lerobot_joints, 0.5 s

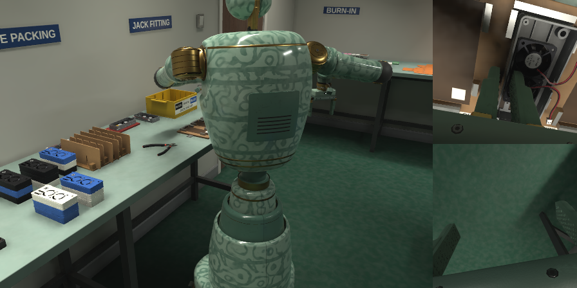R joints -34 75 30 118 105 -100 52, 325 -473 65, 0 0 -100, 0 100 0, 110. L joints 78 13 -86 81 -142 104 80, 498 26 34, 0 0 -100, 70 -71 0, 13. Torso joints 302. Base. Camera -1173 489 607, 89 -25 -38, -27 -96 0
{"right_j1.pos": -34.0, "right_j2.pos": 75.3, "right_j3.pos": 29.5, "right_j4.pos": 118.5, "right_j5.pos": 104.6, "right_j6.pos": -100.3, "right_j7.pos": 51.8, "right_grip.pos": 100, "left_j1.pos": 77.8, "left_j2.pos": 12.7, "left_j3.pos": -86.1, "left_j4.pos": 80.6, "left_j5.pos": -142.1, "left_j6.pos": 103.6, "left_j7.pos": 80.2, "left_grip.pos": 12, "t1.pos": 302.5, "forward.pos": 0.0, "left.pos": 0.0, "turn_left.pos": 0.0}

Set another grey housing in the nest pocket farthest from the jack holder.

{"right_j1.pos": -34.0, "right_j2.pos": 75.4, "right_j3.pos": 29.6, "right_j4.pos": 118.6, "right_j5.pos": 104.6, "right_j6.pos": -100.3, "right_j7.pos": 51.9, "right_grip.pos": 100, "left_j1.pos": 81.2, "left_j2.pos": 19.8, "left_j3.pos": -84.6, "left_j4.pos": 90.4, "left_j5.pos": -140.9, "left_j6.pos": 108.5, "left_j7.pos": 84.1, "left_grip.pos": 12, "t1.pos": 302.5, "forward.pos": 0.0, "left.pos": 0.0, "turn_left.pos": 0.0}
